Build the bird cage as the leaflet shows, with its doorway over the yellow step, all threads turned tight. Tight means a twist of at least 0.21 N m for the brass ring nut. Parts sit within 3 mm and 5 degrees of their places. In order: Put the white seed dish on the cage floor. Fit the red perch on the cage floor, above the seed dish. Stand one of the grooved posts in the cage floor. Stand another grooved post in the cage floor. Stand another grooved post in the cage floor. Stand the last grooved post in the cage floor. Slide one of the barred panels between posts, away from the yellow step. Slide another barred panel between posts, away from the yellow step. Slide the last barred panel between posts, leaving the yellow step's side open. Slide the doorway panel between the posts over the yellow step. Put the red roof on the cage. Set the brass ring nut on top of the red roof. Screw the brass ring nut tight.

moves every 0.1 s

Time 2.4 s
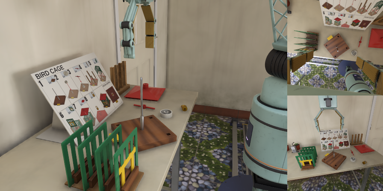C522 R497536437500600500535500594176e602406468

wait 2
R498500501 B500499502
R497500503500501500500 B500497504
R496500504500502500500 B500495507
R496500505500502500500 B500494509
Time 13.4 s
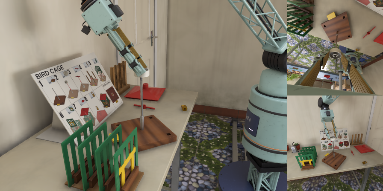C522 R495549441557582494510500600054e555448481

R499518500
R500521500
R500530500
R499540500
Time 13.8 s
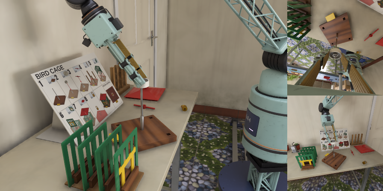C522 R495558441558581494510500600054e553451480

R500547500
R500549500
R500547500
R500542500
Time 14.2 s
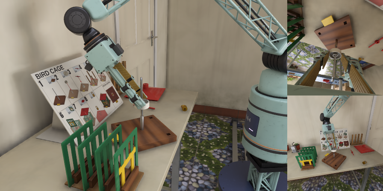C522 R495582441559581494510500600054e546458478

R500534500
R499527500
R499527500
R500531500
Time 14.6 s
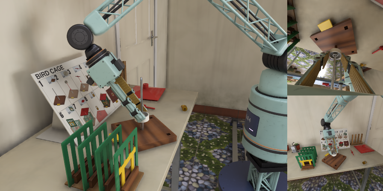C522 R495595441558581494510500600054e543464477

R500529500
R500522500
R500514500
R500509500
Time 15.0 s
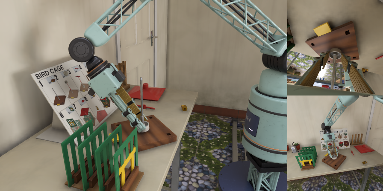C522 R495604441558581494510500600054e540469476

hold
hold
hold
R500500500
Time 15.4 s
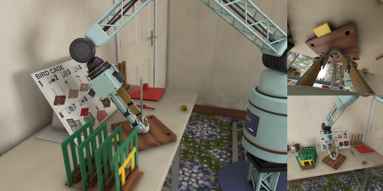C522 R495604441557582494510500600054e540468476

R500500500500499500522
hold
R500500500500500500500
hold
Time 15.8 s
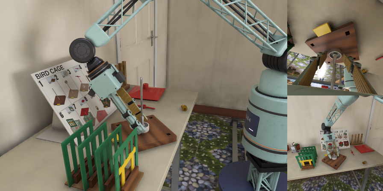C522 R495604442557582495509500600076e540469476

hold
hold
R499499500
R494492501
R489483501
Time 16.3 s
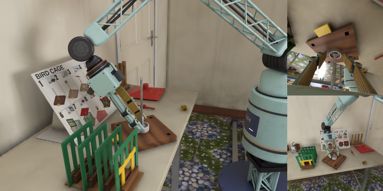C522 R493602442557582495509500600076e540468476

R484476501
R482474501
R484471503500500500500
R489471506501501501500
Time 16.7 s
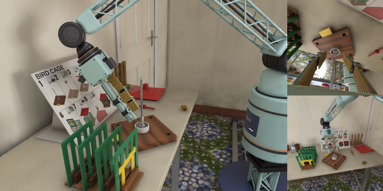C522 R486590443557582495510500600076e539468477

R497479517502503504500
R503490528504504507500
R507498536505505510500
R508503537505505511500
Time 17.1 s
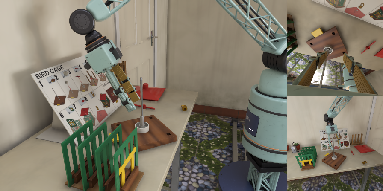C522 R488587455547588496517496599076e547456484

R509507539505505512500
R508509540505506512500
R509509541505506512500
R508510542505505513500
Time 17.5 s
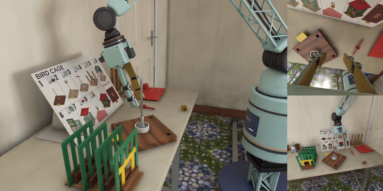C522 R491590470533594497526494596076e558442493

R509510542504505513500
R509510543503506513500
R509511545503506512500
R510511544503506512500
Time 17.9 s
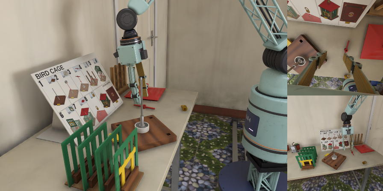C522 R496596492513599498537497593076e568431503

R509512540503506511500
R508512534502505510500
R504513523502503506500
R503512512502502503500
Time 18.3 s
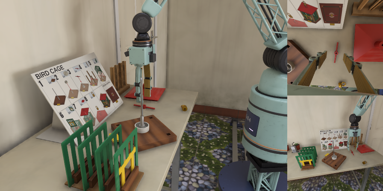C522 R499601504501600499543501590076e574426510

R500509505
R500504502501500501500
hold
hold
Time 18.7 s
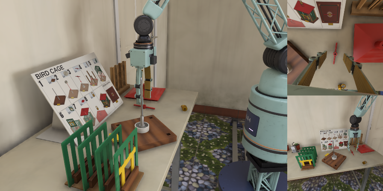C522 R499603505500600500543500590076e574427510

R500500500
hold
R500502500500500500462
R500509500
R500517500
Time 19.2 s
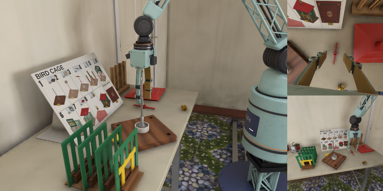C522 R499605505500600500543500590075e573428510

R500520500
R500518500
R500511500500500500500
hold
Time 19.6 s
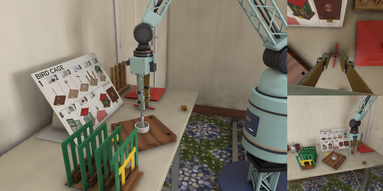C522 R499612505500600500543500590038e568431510

hold
hold
R500500500500500500462
hold
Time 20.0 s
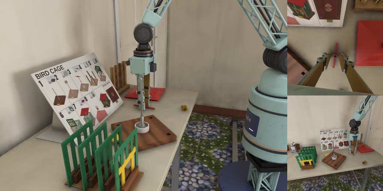C522 R499612505500600500543500590038e568431510

hold
hold
hold
hold
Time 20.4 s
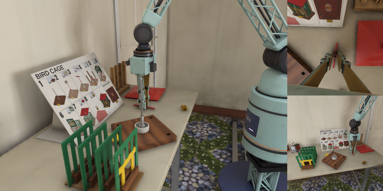C522 R499612505500600500543500590019e568431510

R500498500
R500489499
R500478496500501500500
R500469487500505500500
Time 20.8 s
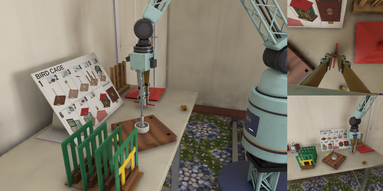C522 R499605504500600500545500589019e571429510

R499465477500508500500
R499461469500510499500
R499460467500511499500
R499460466500511499500
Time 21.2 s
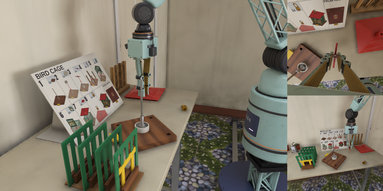C522 R499591493500600501556500583019e581422504

R499460466499511499500
R499460466499511500500
R499461466499511500500
R499460465499511499500
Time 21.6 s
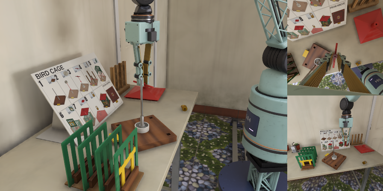C522 R498571476499600501571500570019e591417498

R498461466499511499500
R499461465498511499500
R499462464498512500500
R498465462499512499500
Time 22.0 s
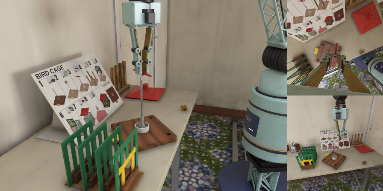C522 R498554461499600501582500557019e597414494

R498468460499512499500
R498479459499511499500
R499490462499509500500
R499504472499506500500
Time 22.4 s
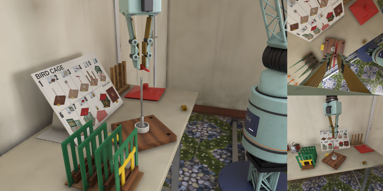C522 R497546444500600501590499544019e598415487

R499510484499504500500
R499510493
R500504498
R500501500
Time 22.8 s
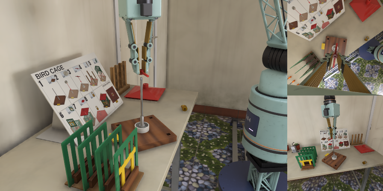C522 R497549441500600500591500541019e596417484

hold
hold
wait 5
R500503500
R501506500
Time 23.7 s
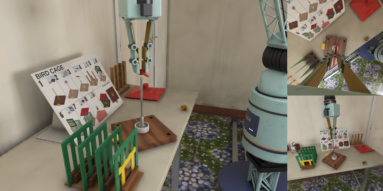C522 R497549441500600500591500541019e596417485

R501507500
R500506500
R499507500
R500509500
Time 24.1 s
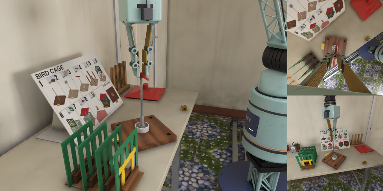C522 R497552441500600500591500541019e595417484

R500515500
R500522500
R500531500
R500538500
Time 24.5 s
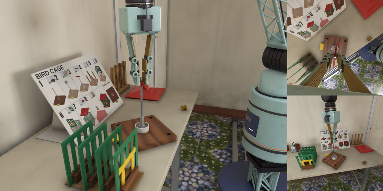C522 R497562441501600501591499541019e591420483

R500541500
R500543500
R500540500
R500537500
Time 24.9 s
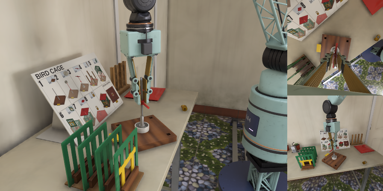C522 R497580441501600501591499541019e583425479

R500528500
R500519500
R500512500
R500508500
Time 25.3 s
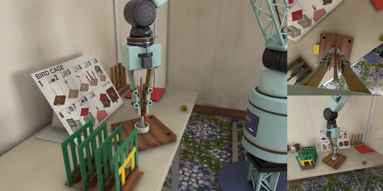C522 R497590441500600500591500542019e579429477

R500504500
hold
hold
R500501500500500500519
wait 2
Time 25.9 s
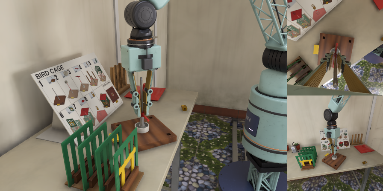C522 R497591441500600500591500541021e579429477

hold
hold
R500500500
R498496504
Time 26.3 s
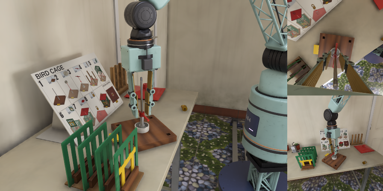C522 R497591441500600500591500541038e579429477

R496488510
R493479517
R491474521
R489472523500497500500
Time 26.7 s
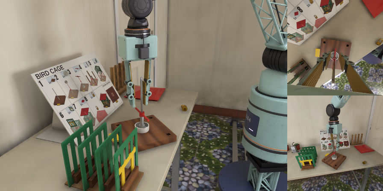C522 R494581449500600500591500542038e581426482

R489472525500492500500
R487476530500484500500
R485485538501475500500
R482492543501469500500
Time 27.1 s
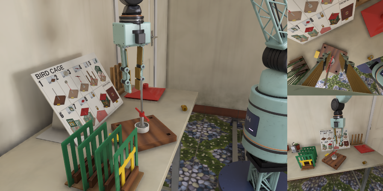C522 R488573463500600499575501566038e583423491

R482494544501467500500
R482494545501467500500
R482494545501467500500
R482494545501468500500
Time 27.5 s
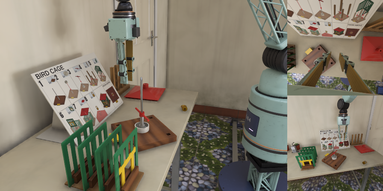C522 R480569483500600498534501594038e580423500

R482494545502468501500
R482494545502467501500
R483493545502467501500
R482493545501468501500
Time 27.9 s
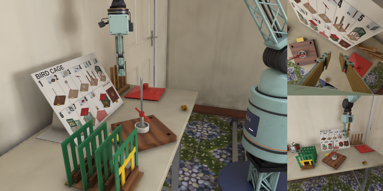C522 R473567503500600499485501599038e576425509

R482493544501468500500
R482493544502468501500
R482494544502468501500
R483494545501467501500
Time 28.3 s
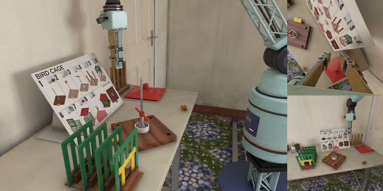C522 R465563522500600499440501580038e572428518

R482494545501467501500
R483494542501469501500
R484496539502472501500
R487501531502478501500
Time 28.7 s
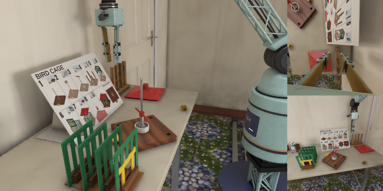C522 R458561540501600499411501546038e567432528

R493506519501485501500
R496509510501492501500
R498506504
R499502501
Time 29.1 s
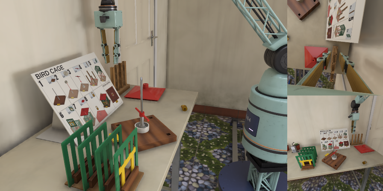C522 R456564544500600499407500536038e565434531

R500500500501500500500
hold
hold
hold
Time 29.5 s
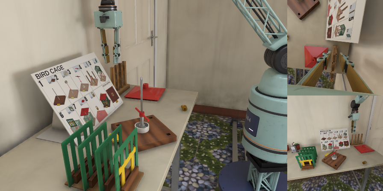C522 R456564544500600500407500536038e565434530

R500509499500499500500
R500518499500498500500
R499523500
R500521500
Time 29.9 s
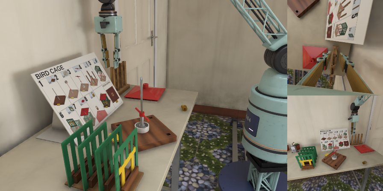C522 R456570544501600500406501534038e562436530

R500519500
R500517500
R500509500
hold
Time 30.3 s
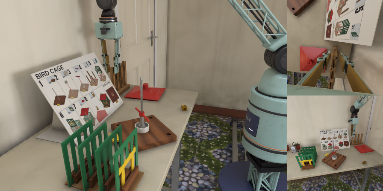C522 R456577544501600500406501534038e560438531

hold
hold
R500501500500500500462
hold
hold
